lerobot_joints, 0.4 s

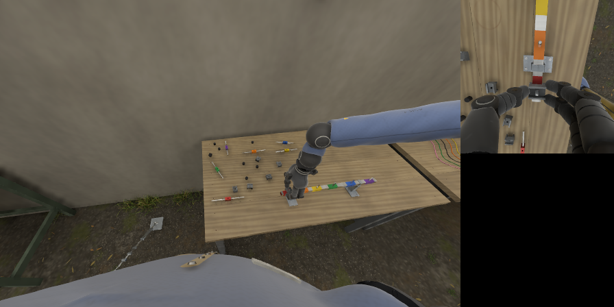R joints 99 45 -124 130 -64 -13 -26, 532 -231 118, 0 0 -100, -96 -29 0, 27, tips 0 -26 176, 15 24 178, -15 24 178. Torso joints 861. Base. Camera 133 5 832, 63 10 -77, 16 -99 0
{"j1.pos": 98.5, "j2.pos": 44.7, "j3.pos": -124.4, "j4.pos": 130.1, "j5.pos": -64.0, "j6.pos": -13.3, "j7.pos": -26.3, "grip.pos": 18, "thumb_x.pos": 0.0, "thumb_y.pos": -25.9, "thumb_z.pos": 176.4, "index_x.pos": 15.2, "index_y.pos": 24.0, "index_z.pos": 177.8, "middle_x.pos": -15.2, "middle_y.pos": 23.9, "middle_z.pos": 178.3, "t1.pos": 861.0, "forward.pos": 0.0, "left.pos": 0.0, "turn_left.pos": 0.0}

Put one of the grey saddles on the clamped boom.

{"j1.pos": 97.4, "j2.pos": 44.5, "j3.pos": -124.5, "j4.pos": 129.5, "j5.pos": -63.5, "j6.pos": -14.3, "j7.pos": -26.8, "grip.pos": 8, "thumb_x.pos": 0.0, "thumb_y.pos": -18.8, "thumb_z.pos": 174.3, "index_x.pos": 15.2, "index_y.pos": 18.4, "index_z.pos": 176.3, "middle_x.pos": -15.2, "middle_y.pos": 18.0, "middle_z.pos": 176.8, "t1.pos": 861.0, "forward.pos": 0.0, "left.pos": 0.0, "turn_left.pos": 0.0}
